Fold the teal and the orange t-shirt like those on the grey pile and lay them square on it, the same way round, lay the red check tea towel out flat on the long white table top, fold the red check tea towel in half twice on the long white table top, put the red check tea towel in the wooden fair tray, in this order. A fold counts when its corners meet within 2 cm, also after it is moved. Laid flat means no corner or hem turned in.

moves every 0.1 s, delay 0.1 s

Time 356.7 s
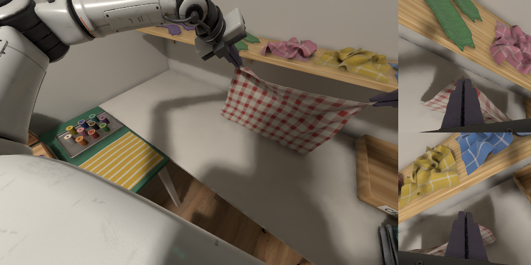C549 R608549317531563571546555430002e626524208 L533549372559563551580445476002e421515320 E524549

R505506505 L503506506
R504507504 L503507505
R503507503 L502507504
R502508502 L501508502
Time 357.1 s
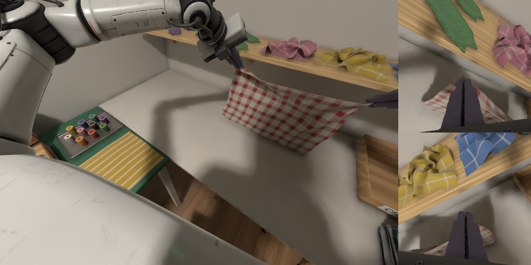C549 R610552319531563571546555430002e626525208 L534552375559563551580445476002e423516321 E524549

R500509500 L500509500499500500500
R498510497499500502500 L498510497497500501500
R496511494498501504500 L495511494496499501500
R492512489497501505500 L492512490495499501500
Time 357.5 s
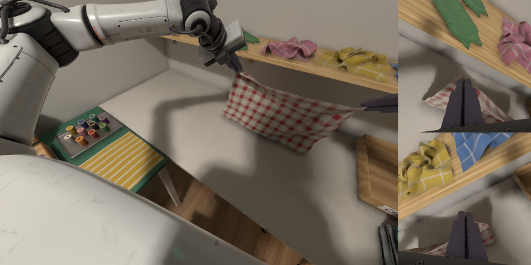C549 R610556319531564570546555430002e627526208 L534556375558564549580445477002e423518322 E524549

R489512485497501505500e501499492 L489512486495499501500
R489513484497501505500 L488513484494499501500
R488515483497501506500 L487515483494499502500
R488517483496501506500 L487517484493499502500
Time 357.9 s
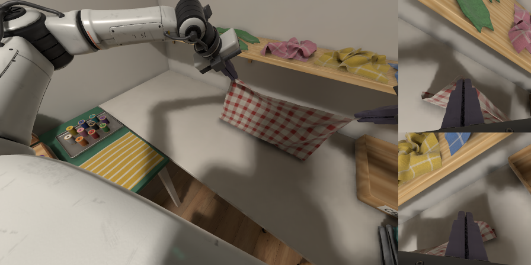C549 R606561313527569567541555427002e627527205 L530561369557569545581444483002e419519321 E524549

R488518483495502507500 L488518484492499503500
R488519483494502507500 L487519483491499503500
R487520482494501507500 L487520482491499503500
R486522482495501507500 L487522481492499503500
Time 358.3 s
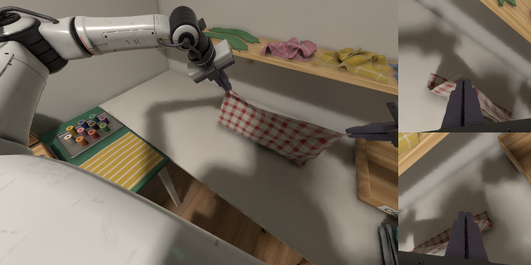C549 R601569306521576562533554423002e627529202 L525569362553576538584446490002e415521320 E524549

R486523481495502508500 L486522481492498503500e494503498
R486523481494502508500 L486523481491498503500e494503498
R486523481494501507500 L486523482491499504500e493503498
R486523482493501507500 L486523481490499505500
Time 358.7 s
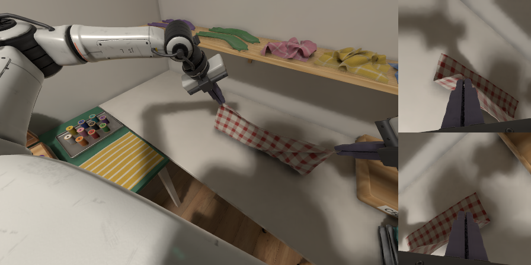C549 R595579298514582555526551418002e628531199 L519579354549582530586449499002e412523319 E524549

R486523481492500508500 L486523481490499505500
R487524481492500508500 L486525481490500505500
R487525481492500508500 L486525481490500505500
R486525481492501508500 L486524482490500505500
